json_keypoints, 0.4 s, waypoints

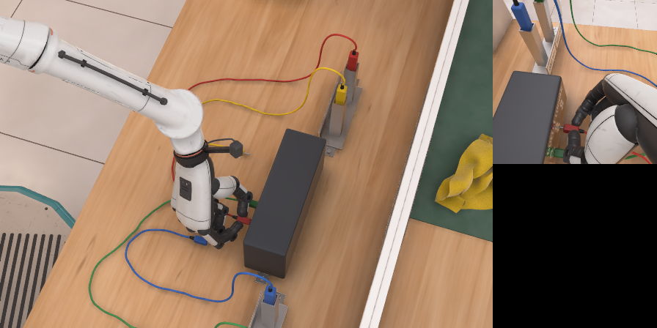R 732 -67 842, 58 15 -80, -40 -81 -44, 0, tips 23 51 155, 26 79 158, 9 65 88, -15 61 79, -31 60 71. Base. Camera 803 -784 2305, -4 50 -86, 100 4 -2
{"arm": {"points": [662.8, -84.9, 938.8, 735.8, -59.0, 846.7, 727.7, -75.1, 837.9], "thumb": [23.3, 50.9, 154.6], "index": [25.8, 79.2, 157.5], "middle": [9.3, 64.6, 88.3], "ring": [-14.8, 61.3, 78.8], "little": [-31.5, 60.1, 71.3]}, "base": [0.0, 0.0, 0.000]}

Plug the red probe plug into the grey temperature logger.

{"arm": {"points": [664.5, -85.6, 938.7, 737.9, -58.9, 847.1, 729.9, -75.4, 838.1], "thumb": [27.1, 73.1, 143.3], "index": [30.5, 56.9, 143.4], "middle": [9.3, 64.2, 88.9], "ring": [-14.5, 61.5, 78.2], "little": [-30.6, 59.6, 71.8]}}
